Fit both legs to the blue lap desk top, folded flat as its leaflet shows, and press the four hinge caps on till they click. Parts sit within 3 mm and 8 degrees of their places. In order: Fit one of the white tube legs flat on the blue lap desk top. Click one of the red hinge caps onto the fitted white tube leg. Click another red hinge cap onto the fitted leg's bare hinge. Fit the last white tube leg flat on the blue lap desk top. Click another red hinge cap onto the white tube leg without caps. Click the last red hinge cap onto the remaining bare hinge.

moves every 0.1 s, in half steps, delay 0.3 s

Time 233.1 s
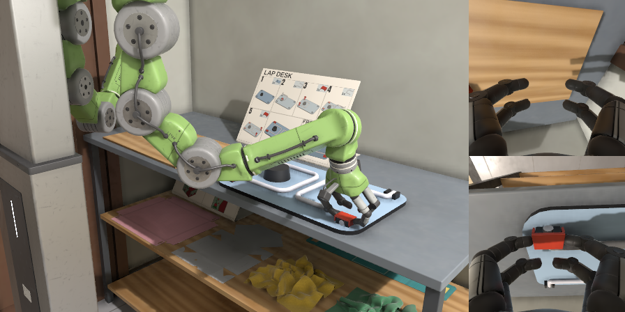C519 R570628495524594524430500572042t518474631i518532632m482516627r482483627e481591487 L413606673508594533429482568052t519534633i518466633m482466633r482534633e393590590

R497494500t500495503i500504506m500513506
R497478506i500500501r500492504
R496460516m500503501
R493440538i500498497
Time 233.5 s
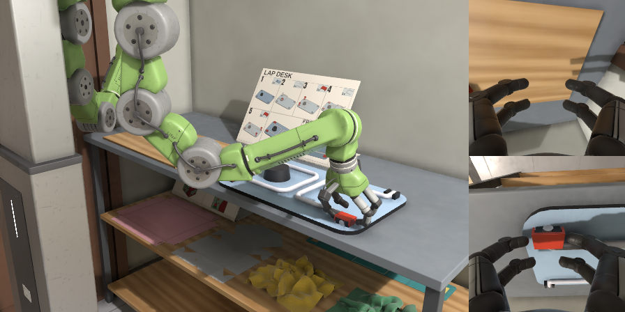C519 R570627495524594524430500572057t518465633i518538640m482530632r482470632e482590487 L413606673508594533429482568052t519534633i518466633m482466633r482534633e393590589

R485434562i500497496m500501500
R481448586i500497494e498482524 Le500502500
R478468597i500498496
R479486590
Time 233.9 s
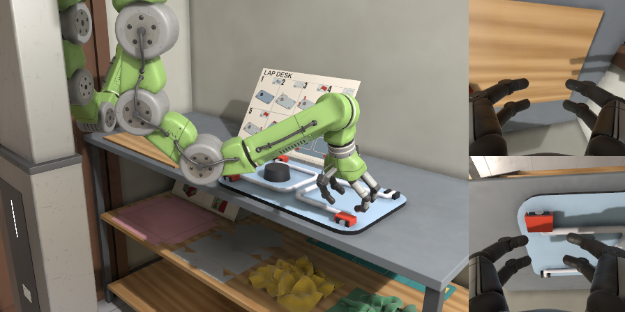C519 R569617503524594523431500572055t518466634i518536637m482533633r482467633e483588489 L413606673508594533429482568052t519534633i518466633m482466633r482534633e393590590

R481494580
R477498585
R471498593
R462498599
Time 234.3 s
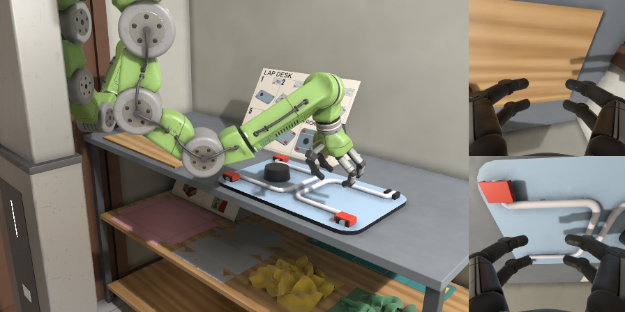C519 R564613522524594523431500572053t518466634i518534633m482533633r482467633e481587495 L413606673508594533429482568052t519534633i518466633m482466633r482534633e393590590

R454498599501498499500
R445498596
R440500593
R434500587503500500500
